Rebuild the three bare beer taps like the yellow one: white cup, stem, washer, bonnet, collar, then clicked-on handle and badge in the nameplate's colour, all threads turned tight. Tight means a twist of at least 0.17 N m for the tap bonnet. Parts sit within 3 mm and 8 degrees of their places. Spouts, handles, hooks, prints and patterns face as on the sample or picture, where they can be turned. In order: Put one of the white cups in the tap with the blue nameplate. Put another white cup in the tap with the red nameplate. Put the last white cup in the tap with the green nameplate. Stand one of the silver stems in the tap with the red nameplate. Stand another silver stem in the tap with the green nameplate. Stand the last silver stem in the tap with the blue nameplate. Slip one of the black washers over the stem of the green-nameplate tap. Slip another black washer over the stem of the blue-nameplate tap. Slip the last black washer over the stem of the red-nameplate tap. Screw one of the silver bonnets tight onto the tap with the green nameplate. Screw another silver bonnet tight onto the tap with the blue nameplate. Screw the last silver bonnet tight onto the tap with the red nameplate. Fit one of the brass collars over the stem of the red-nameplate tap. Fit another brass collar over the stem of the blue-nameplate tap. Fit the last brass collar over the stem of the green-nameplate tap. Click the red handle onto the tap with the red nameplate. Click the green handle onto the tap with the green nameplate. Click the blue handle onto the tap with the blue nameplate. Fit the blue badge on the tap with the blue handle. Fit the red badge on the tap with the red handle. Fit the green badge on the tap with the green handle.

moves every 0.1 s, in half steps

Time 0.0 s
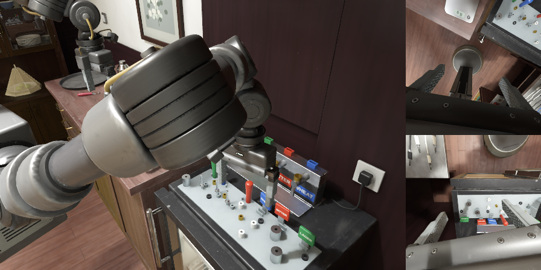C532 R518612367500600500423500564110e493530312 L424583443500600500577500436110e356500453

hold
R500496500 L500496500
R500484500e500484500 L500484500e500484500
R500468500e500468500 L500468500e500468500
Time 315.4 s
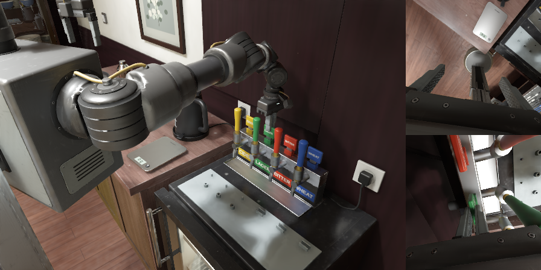C532 R558642483500600501420500440008e522556431 L404555483500600500586500449110e343466455

hold
hold
hold
R500500500500500500540
R500500500500500500540
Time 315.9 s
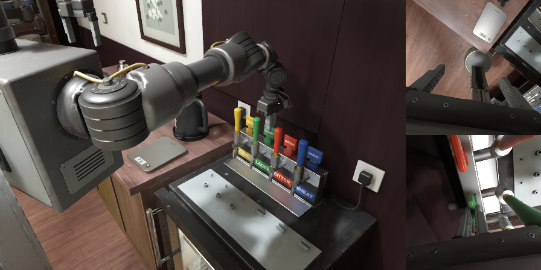C532 R558642483500600500420500440008e522556431 L404555483500600500586500449110e343466455

R500500500500500500540
R500500500500500500536
hold
hold
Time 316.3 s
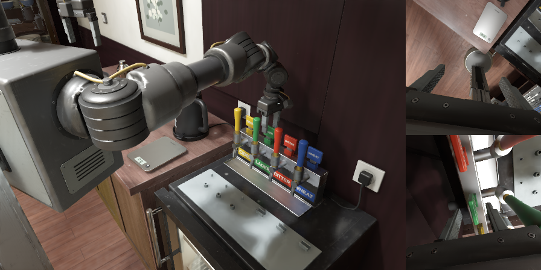C532 R558642483500600500420500440050e522556431 L404555483500600500586500449110e343466455

hold
R500490500
R498476499
R497450498
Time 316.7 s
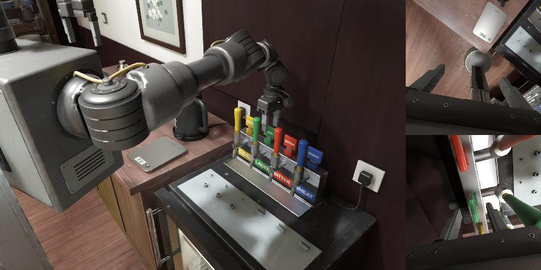C532 R558640483500600500420500440050e522554431 L404555483500600500586500449110e343466455

R494420494
R488402489
R477400480
R463418467
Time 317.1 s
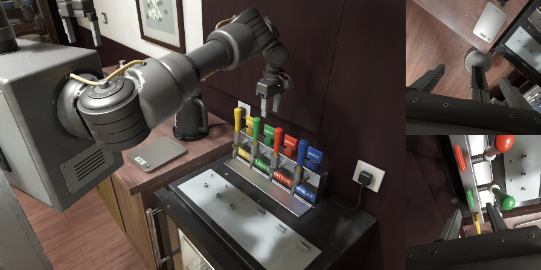C532 R555622481500600501420500440050e526539426 L404555483500600500586500449110e343466455

R452440456
R438462443e547448423
R423478433e544456419
R416490429e535462428
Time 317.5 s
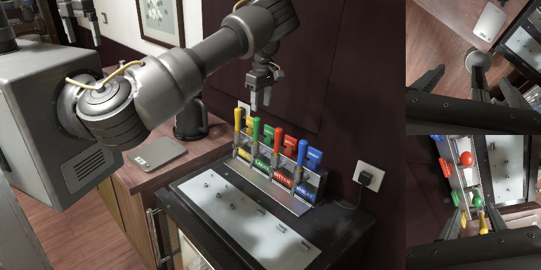C532 R543612470500600501420501440050e535528410 L404555483500600500586500449110e343466455

R416498429e528476440
R428500437e520484454
R445502455e514496471
R468502472
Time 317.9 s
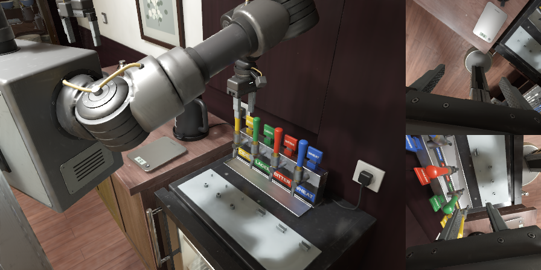C532 R528611457501600501420501440050e540524399 L404555483500600500586500449110e343466455

hold
R498504499
hold
hold
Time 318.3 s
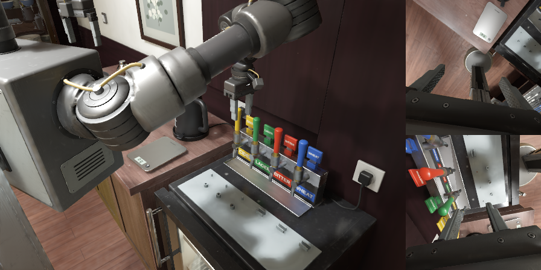C532 R527612456500600501420500440050e541524399 L404555483500600500586500449110e343466455

hold
hold
hold
hold
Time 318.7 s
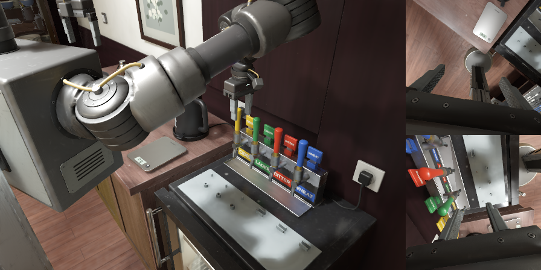C532 R526612456500600500420500440050e541524399 L404555483500600500586500449110e343466455

R500500500
hold
hold
hold
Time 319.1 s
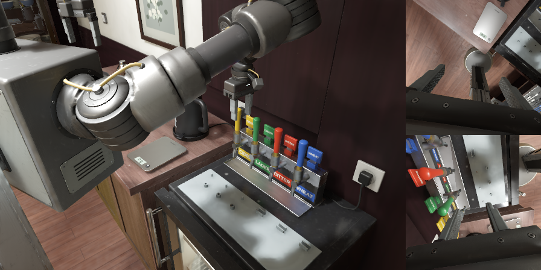C532 R526612456500600500420500440050e540524399 L404555483500600500586500449110e343466455

hold
hold
hold
hold
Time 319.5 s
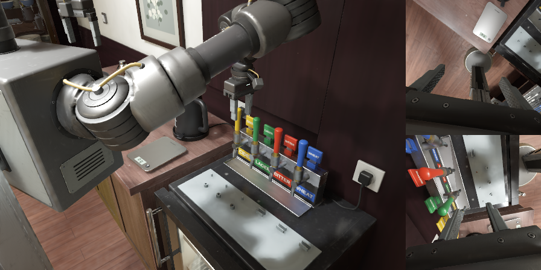C532 R526612456500600500420500440050e540524399 L404555483500600500586500449110e343466455

done
